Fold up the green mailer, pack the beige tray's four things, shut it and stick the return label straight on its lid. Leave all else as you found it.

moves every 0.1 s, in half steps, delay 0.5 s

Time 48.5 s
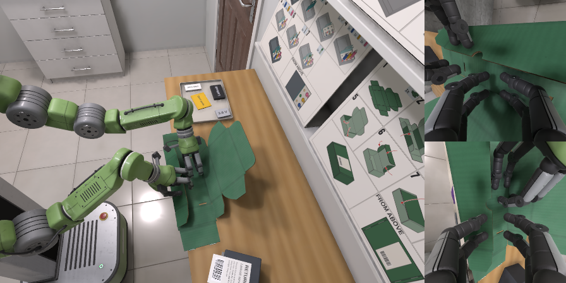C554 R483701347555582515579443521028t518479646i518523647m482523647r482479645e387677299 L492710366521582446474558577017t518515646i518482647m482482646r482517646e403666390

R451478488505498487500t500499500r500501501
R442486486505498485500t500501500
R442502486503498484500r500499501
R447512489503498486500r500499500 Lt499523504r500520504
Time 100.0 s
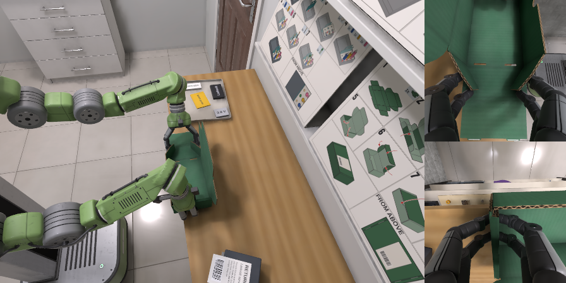C554 R489710331517598504480499598004t518489644i518509643m482510643r482490644e409669302 L479709394511584447402500480105t518561647i518440647m482451647r482548647e399660401

Lt500491497i500502500m500495503r500506504
Rm500485494 Lt500497498i500494504
Lt500506502i500489506m500496502r500506502
Rt500513493i500482491m500482491r500527482 Lt500511503i500485505m500489503r500512503
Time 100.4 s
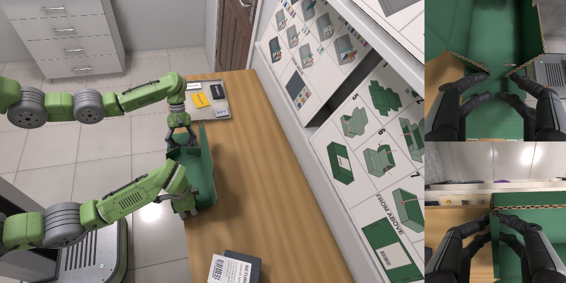C554 R489710331517598504481499598004t518490644i518510643m482509643r482490644e409669302 L479709394511584447402500480030t518530646i518483642m482490639r482509639e399660401

R498498500t500515492i500479489m500478489r500530480 Lt500514503i500482505m500484504r500516504
Rt500518490i500475486m500475486r500533476 Lt500514503i500480505m500481505r500519505
Rt500517490 Lt500508502
Rr500534476 Lt500489500i500507500m500516499r500483499
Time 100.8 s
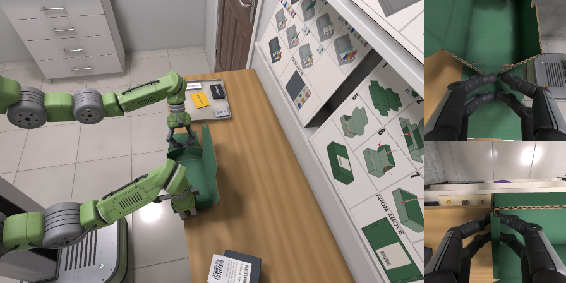C554 R489710331517598504481499598004t518490644i518510643m482509643r482489644e409669302 L479709394511584446402500480009t518517642i518493640m482490641r482510641e399660401

Rt500516491 Lt500487499i500509499m500518498r500480498
Rm500477487 Lt500490499i500508499m500515498r500483498
L499498494t500503500i500495501m500497501r500503501
L500498490t500516502i500480503m500477503r500524503
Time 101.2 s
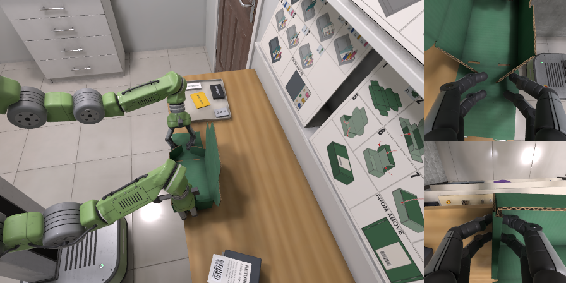C554 R489710330517598504481499598004t518491643i518510643m482508643r482489644e409669302 L479709394511584446402500480036t518531645i518479644m482476645r482524645e399660401

L501498484t500523501i500471502m500466502r500535502
Ri500474485r500533477 L502498478t500521500i500472500m500471500r500531500
L504500472t500514499i500475498m500478498r500525498
Rt500514492m500479489 L506500473t500505500i500481498m500486498r500511499
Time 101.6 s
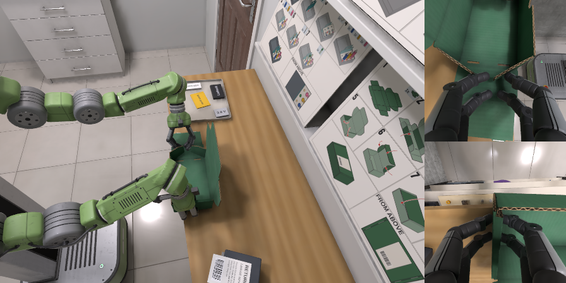C554 R489710331517598504481499598003t519491643i518510643m482508643r482489644e409669302 L479709394511584446402500480025t518523646i518482645m482488645r482511645e399660401

Ri500472484 L504498480t501500500i500485498m500491499r500502500
Rm500481489 Li500488499
Ri500471483 Lt500499500i500491499m500499500
Rr500536476 Li500494500m500503501
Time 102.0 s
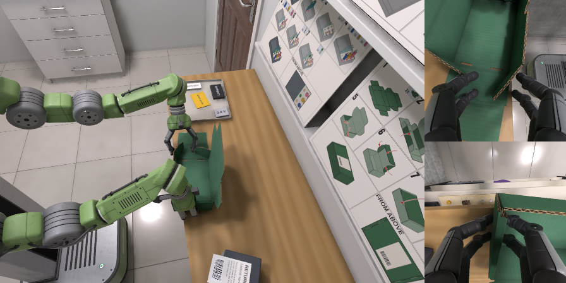C554 R489709330517598504482499598004t519492643i518511644m482507643r482488644e409669302 L479709391511584447402500480066t518544647i518462647m482460647r482540647e399661400

L498498500i500496500m500506501r500499500
L491494506i500497500m500506501
L485488515i500498500m500506501
L481486531m500503500
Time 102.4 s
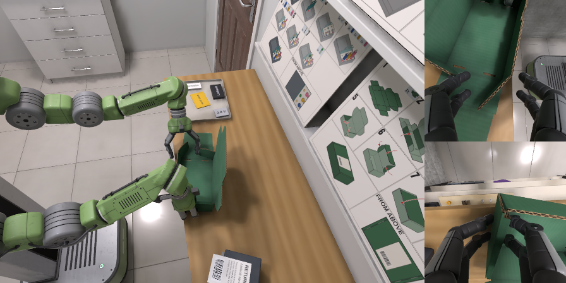C554 R490710330517598504483499599004t519493643i518512644m482505643r482486644e409669302 L480709388511584447402500480084t519548646i518448646m482446646r482549646e399661399

Ri500471484 L483486545i500499500m500501500
Rr500537474 L489492555i500501500
Ri500474486m500477488r500535475 L494498558i500504500
L498502551t500499500i500505500
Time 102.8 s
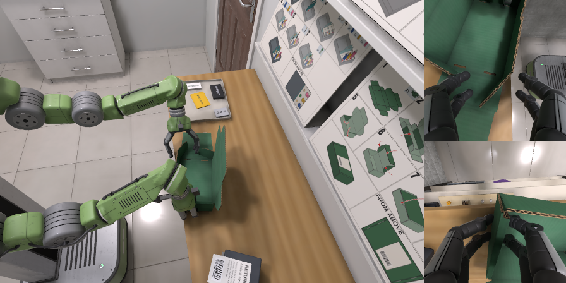C554 R490710330517598504483499599004t519492643i518512644m482506643r482486644e409669302 L479709389511584447402500480085t518548647i518448646m482450646r482548647e399661399

L499504536
L496504518
L497500504
hold
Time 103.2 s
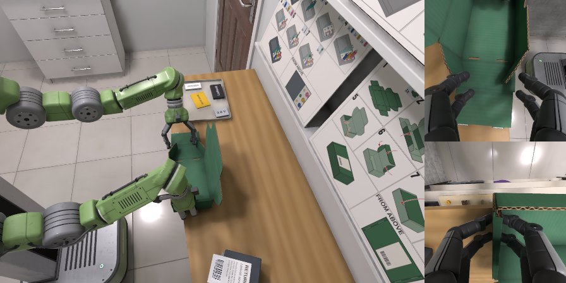C554 R489710331517598504481499598003t519491643i518510643m482508643r482489643e409669302 L476707399511584446402500480085t518548647i518447646m482453647r482548647e398660403

hold
L500498500t500506500i500495500m500493500r500506500
L502500498t500512500i500489500m500488500r500512500
R500498498500496498500 L502502492t500515500i500485500m500484500r500515500
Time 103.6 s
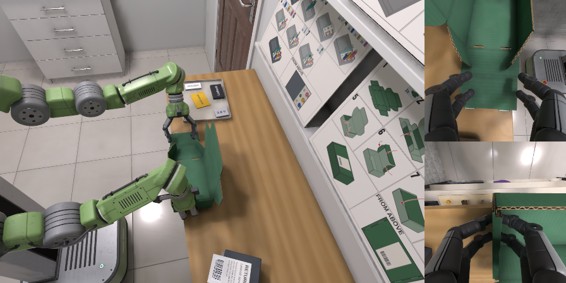C554 R489710331517598504481499598004t519491643i518510643m482509643r482490643e409669302 L476708406511584446402500480080t518548647i518451646m482453647r482548647e399657407

R500498498500494498500 L501502484t500512500
R500498498500494500500 L503502474i500494500
R500498498500494500500t499513494i501478489m501480490r501531479 L505502466t500502500
Rt499515492i501474486m501476488r501534476 L506502460r500501500
Rm501476487 L506500460e502510482
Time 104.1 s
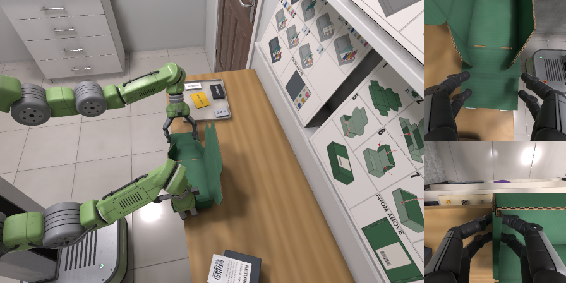C554 R489710331517598504481499598004t519491643i518510643m482509643r482490643e409669302 L477708406511584446402500480090t518553647i518447646m482447647r482553647e400657407

Rm501476487 L503498474e502508488
Rm501476487 Le501504496
hold
hold
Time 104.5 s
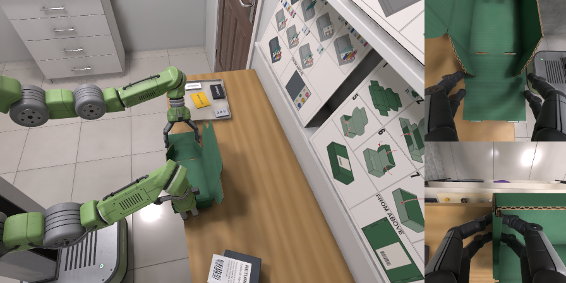C554 R490710330517598505476499597004t518491643i518510643m482509643r482490643e409669301 L478709400511584447402500480112t518565647i518436646m482436647r482563647e400658405

hold
Lt500492500i500508500m500507500r500493500
Lt500488501i500512501m500511501r500489501
Lt500488501i500512501m500511501r500489501
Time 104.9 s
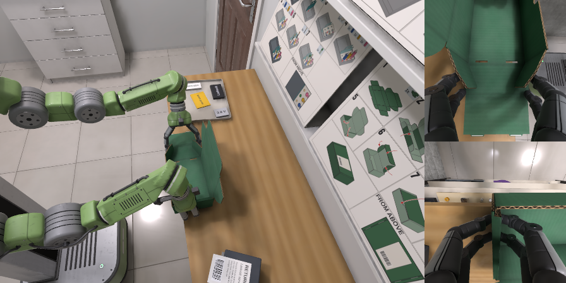C554 R490710330517598506476499597004t518490643i518510643m482509643r482490643e409669301 L479709396511584447402500480112t518564647i518436646m482436647r482564647e400660402

Lt500486501i500511501m500511501r500490501
Lt500486500i500508499m500513500r500490500
Lt501488499i500506499m500513500r500489500
L498500498t501491499i500507499m500512500r500489500
Lt501496497i500508499m500509499r500491499
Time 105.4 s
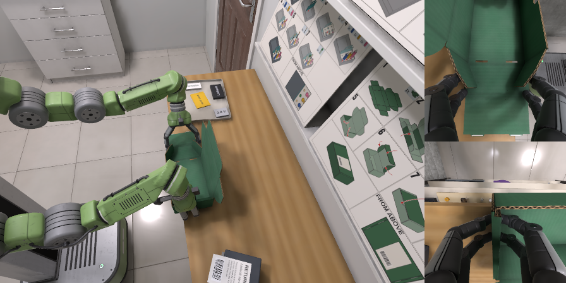C554 R490710330517598506476499597004t518490643i518510643m482509643r482490643e409669301 L479709396511584447402500480100t518558647i518442647m482441647r482558647e400660402

Lt500498496i500508499m500504498
Lt499503496i500505500m500497497r500499498
hold
Lt499508504i500493501m500491501r500511500
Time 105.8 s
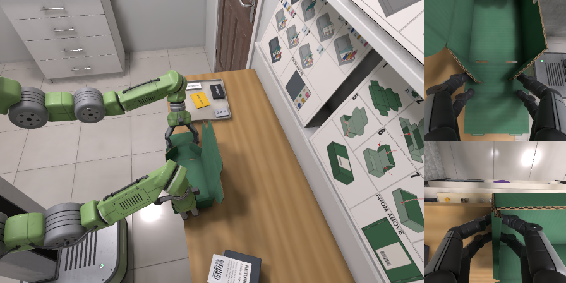C554 R490710330517598506476499597004t518490643i518510643m482509643r482490643e409669301 L479709396511584447402500480074t518543647i518452646m482455647r482547647e400660402

Rt500513493i500479489m500480490r500530479 Lt499502505i500490501m500495502r500508501
Rt500510495i500483492m500484493r500527482 Lt500496506i500490501r500504501
Rt500508496i500485493m500487494r500525484 Lt500498504i500498500m500499501
Rt500509496i500484493m500486494r500526484 Lt501500503i500502500
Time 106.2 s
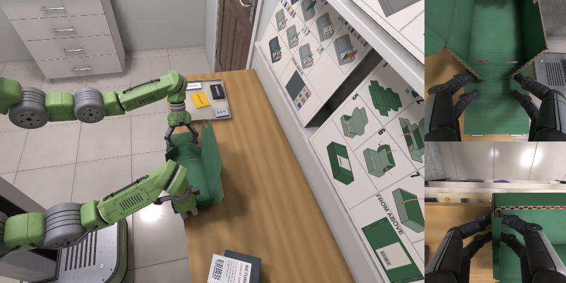C554 R490710330517598505476499597004t518490643i518510643m482509643r482490643e409669301 L479709396511584447402500480064t519539644i518459646m482462646r482540646e400660402

Rt500510495i500483492m500484493r500527483 Lt502504500m500500501
Rt500512494i500480490m500480491r500530480 L498498489t501504497i500501500m500501500r500498500
Rt500515492i500476487m500477488r500532477 L497498475500496500500t500498496i500508500m500508499r500491500
Rt500516491i500475485m500476486r500534475 L499500463t499490497i500515499m500517498r500483499
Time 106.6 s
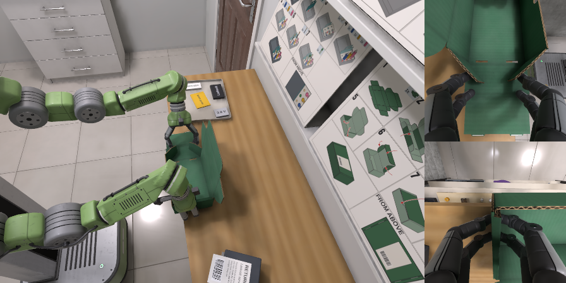C554 R490710330517598506476499597004t518490643i518510643m482509643r482490643e409669301 L479709396511584447402500480077t518545648i518451647m482454647r482548647e400660402

Ri500475486m500476487 L502498460500498500500i500515499
L507498456t500495500i500509500m500505500r500494500
L509498457t500501500i500501500m500496501r500504500
L508498459t500504500i500495501m500492501r500508501
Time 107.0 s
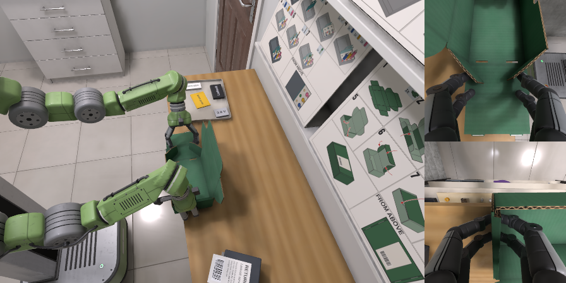C554 R490710330517598505476499597004t518490643i518510643m482509643r482490643e409669301 L479709395511584447402500480079t519547649i518452647m482454647r482547647e400660402

L508498461t500505500i500493500m500492500r500509500
L509498463t501505500i500493500m500493500r500507500
L512500470i500494500m500494500r500506500
L513498478t500503500i500495500
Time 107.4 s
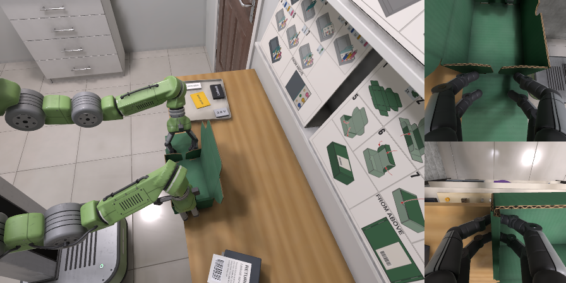C554 R490710330517598505476499597004t518490643i518509643m482509643r482490643e409669301 L480709387512584447402500478058t518539647i518465646m482468646r482532646e398662398

L513498488t500503500i500495500m500497500r500503500
L504498493
L489498494m500498500r500502500
L477498493i500496500
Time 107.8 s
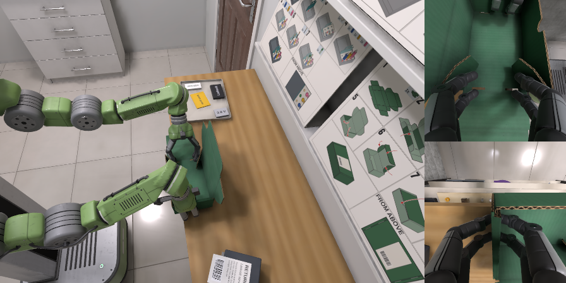C554 R490710330517598505476499597004t518490643i518509643m482509643r482490643e409669301 L482709379512584447402500478066t518542646i518461647m482460646r482541646e399662395

L473498492
Rt500513493i500478488m500479490r500531478 L481500504m500499500
Rt500509495i500484492m500484493r500526483 L492500527i500498500
Rt500512494i500481490m500480491r500529480 L499500547r500501500
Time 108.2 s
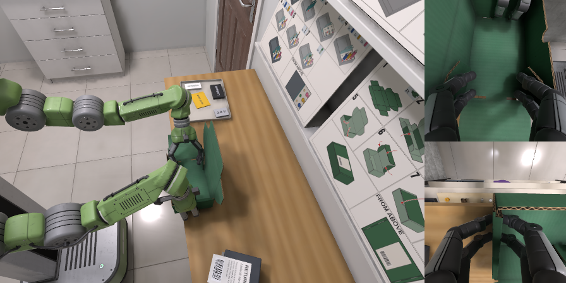C554 R490710330517598505477499597004t518491643i518510643m482508643r482490643e409669301 L484709376512584447402500478071t518545646i518458647m482456646r482545646e401661394

Rt500509496i500486493m500486494r500524484 L499498557
Rt500511495i500482491m500482492r500527482 L492498558
Rt500514493i500479488m500478489r500530478 L489498555t500501500
Rt500517492i500475486m500475487r500533476 L488500540
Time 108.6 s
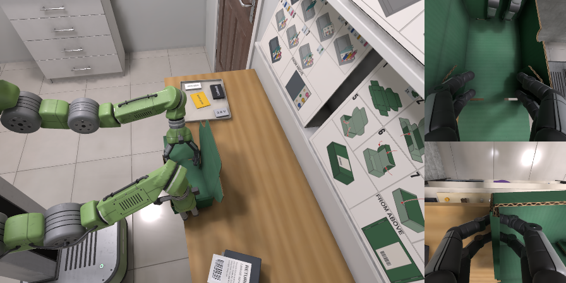C554 R490709330517598506476499597004t518490643i518509643m482509643r482490643e409669301 L480709376512584447402500478074t518545647i518455647m482455646r482546647e397663393

L492500519t500502500i500498500m500498500r500501500
L497498504
Rt501510495i500483492m500482492r500527482 Lt500501500i500499500r500502500
Rt501508496i500486494m500485494r500524485 Lm500498500r500501500
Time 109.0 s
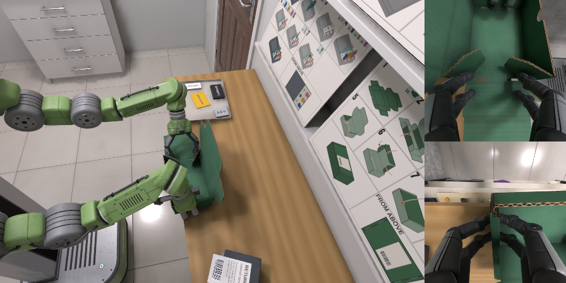C554 R490710330517598506476499597004t518490643i518510643m482510643r482490643e409669301 L480709387512584447402500478075t518546646i518454647m482454646r482546647e398661398

hold
Ri500485493
Rt500506497i500490496m500490496r500517491 L491492504500498500500t500496500i500504500m500504500r500496500
Rt500501499i500497499m500497499r500504498 L469474522500490502500t500495500i500505500m500505500r500495500e474508505
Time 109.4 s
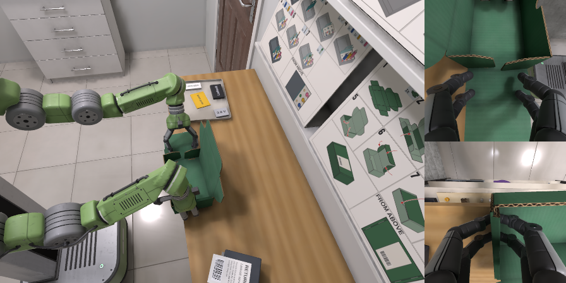C554 R490709330517598506476499597004t518490644i518509643m482510643r482491643e409669301 L479709393512584447402500478078t518547647i518453647m482454646r482546647e398661400

R498490500498500500500t500499500i500501500m500501500r500499500 L445460538499478506500t500495500m500505500r500495500e456516507
R498466500491500502500t500499500i500501500m500501500r500499500e504494503 L432468541496458509500t500495500i500505500m500505500r500495500e434518503
R501442496487500505500t500499500i500502500m500502500r500499500e514492511 L429482539491442514500t500495500i500505500m500505500r500495500e420522494
R507432485482500509500t500498500i500502500m500502500r500498500 L423496525487436516500t500498500i500503500r500497500
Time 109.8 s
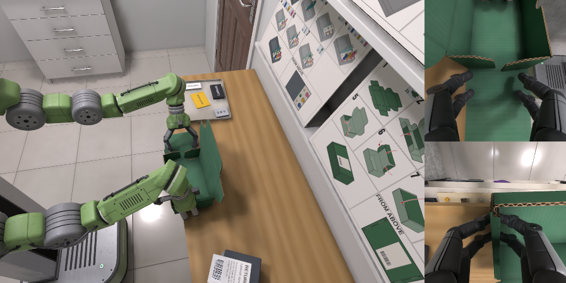C554 R490710330517598506476499597004t519490644i518510643m482510644r482490643e409669301 L479709392512584447402500478079t518547646i518453647m482452646r482547647e398661400

R514434472482500511500t500492501i500509501m500509501r500492501 L422506513485434515500t500490499i500515498m500516498r500485498
R516452462484500509500t500482502i500518502m500518502r500483502 L422518503483434515500t500499500i500501500m500501500r500499500
R513474464488500508500t500474501i500526501m500525501r500474501 L427532496481436514500i500499500m500499500r500501500
R506496479t500476500i500524500m500517501r500475500 L447552491477436514500m500494501
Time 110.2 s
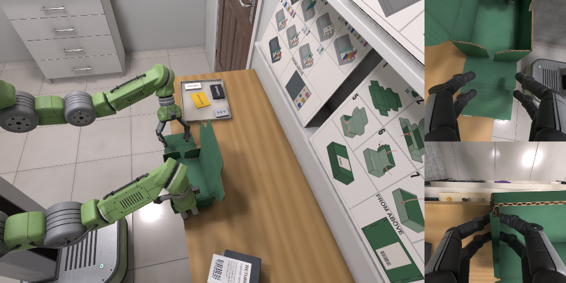C554 R490708330517599504476500597007t519488644i518511644m482511644r482488644e410668302 L471703398516584448406498466070t518543647i518457647m482457646r482543647e388664401

R501510494t500489500i500517499m500508500r500488500 L467564491478444510500
R498516500t500501501i500503501r500499501e494496499 L481562492487466505500i500499500e469518481
Rt500506501i500495501m500500501r500505501 L491550494495486503500e482520488
R498486498498500500500i500493501 L497526495
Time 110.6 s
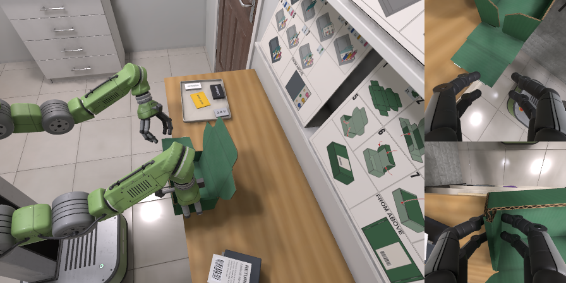C554 R492694325510599491475511596026t519479645i518521645m482520645r482480645e418659305 L454704403534581453438482424051t518534646i518467646m482468646r482532646e367670395

R498470508500498498500m500501501
R496474540510492490500
R491488574520484484500
R488492600525478477500i500499500
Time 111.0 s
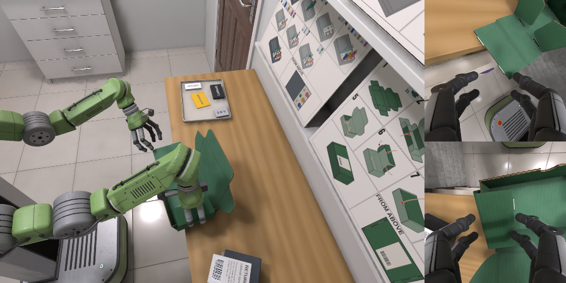C554 R493695322508599489475513596069t519459646i518543646m482535646r482460646e419657305 L446716402546578457472466410060t518538646i518462646m482462647r482538646e353676387

R489506606528476475500
R492546580520484482500 L498500500
R495578546510492490500
R498580518 Lt500499500
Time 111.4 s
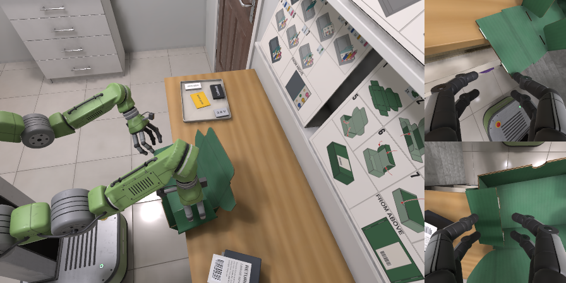C554 R493691326512599492473511596058t519463647i518537647m482536647r482464647e418656306 L446720401546578457474466410060t519538646i518462646m482462647r482538646e352677386

R497566504
R496544497
R496530497
R498522498
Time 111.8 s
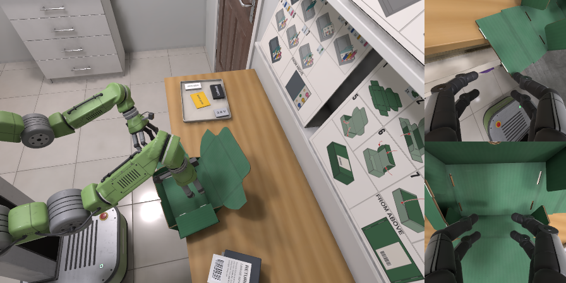C554 R492694347527596511460501592057t519463647i518536647m482536647r482464647e412665308 L445719401546578457474466410060t519538646i518462646m482462647r482538646e352677386

R498522500
Rt500501500
R498520498
Rt500502500
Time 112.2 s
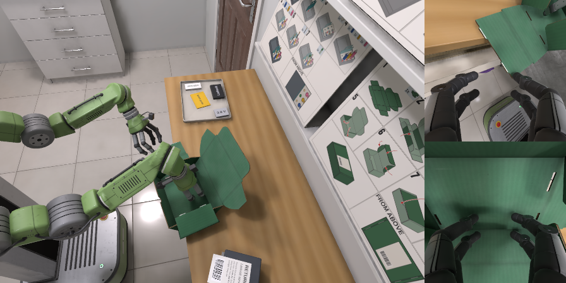C554 R491709350528595512459500591057t519463647i518536647m482536647r482464647e408671308 L446720401546578457474466410060t519538647i518462646m482462647r482538646e352677386

hold
R498514498t500504500i500497501m500496500r500504500 L500502498t499503501i500496500m500496500r500504500
R498496498t500509500i500491501m500490500r500510500 L500490498t499510501i500490500m500490500r500510500
R493474494t500512500i500489501m500488500r500512500 L500476498t498518500i500485500m500485500r500515500
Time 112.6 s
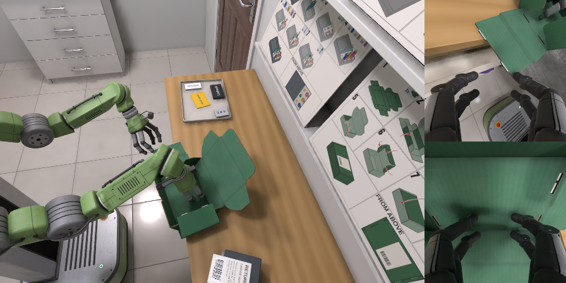C554 R491710350529595513459500591057t519463646i518536646m482536647r482464647e408671307 L445719401547578457474466410061t519539646i518462646m482462647r482538646e352677386

R479452483502504498500t500511500i500489500m500495500r500506500 L498460498t499521499i500482500m500482500r500518500
R466442475506514501500t500505500i500495500m500495500r500505500 L496450497t500517499i500482500m500481500r500519500
R466452477511536504500t500501500i500497499m500496499r500503499 L496444497t501514500i500482500m500481500r500519500
R473462480515554507500t500511497i500482495m500480494r500520494 L498442500500506498500t501515499i500482499m500482499r500518499
R477470483517560507500t500501500i500499500m500499500r500501500 L502446500503520496500t501516497i500482496m500483496r500517496
